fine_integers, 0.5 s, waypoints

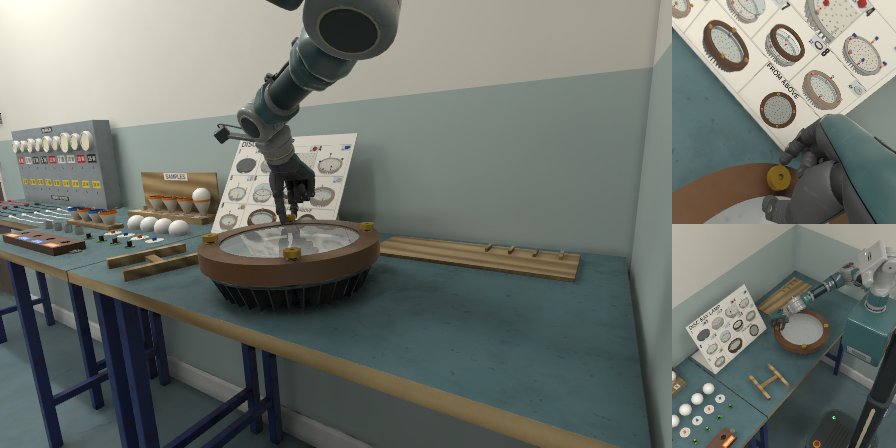R 555 -65 102, 0 0 -100, 97 24 0, 22, tips 15 21 124, 15 73 126, 6 43 74, -10 40 66, -22 39 59. Base. Camera -85 -577 249, 83 52 -21, 52 -85 -5
55471,-6526,10214,-19395,-24654,-9,2213,1528,2077,12427,1524,7284,12566,591,4297,7371,-982,4023,6564,-2175,3920,5923,0,0,0

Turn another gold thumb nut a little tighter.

55511,-6416,10250,-19403,-24648,-12,1165,1539,2804,12428,1535,6298,12578,583,4316,7403,-992,4017,6560,-2156,3921,5935,1,10,1
